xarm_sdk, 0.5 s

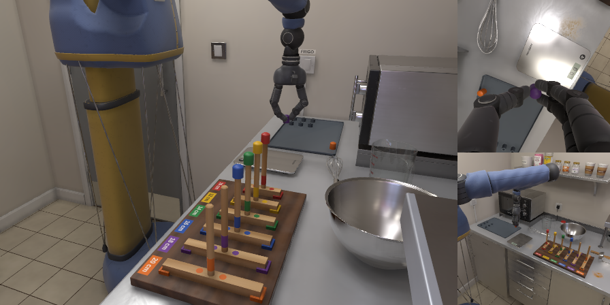R 692 -183 163, 0 0 -100, -97 -24 -1, 8, tips 0 -17 175, 15 11 176, -15 16 178. Base. Camera 808 -1371 498, -25 89 -38, 96 27 0
arm.set_servo_cartesian([692.4, -183.4, 163.2, -179.7, 0.1, -75.8])
arm.set_gripper_position(44)
arm.move_thumb(0.0, -16.7, 175.1)
arm.move_index(15.2, 11.1, 176.5)
arm.move_middle(-15.2, 16.3, 177.9)
base.move(0.0, 0.0, 0.0)

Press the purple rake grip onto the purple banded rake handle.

arm.set_servo_cartesian([682.7, -305.6, 197.8, -179.8, 0.2, -75.9])
arm.set_gripper_position(0)
arm.move_thumb(0.0, 11.4, 160.7)
arm.move_index(15.2, -8.5, 167.4)
arm.move_middle(-15.2, -9.7, 165.9)
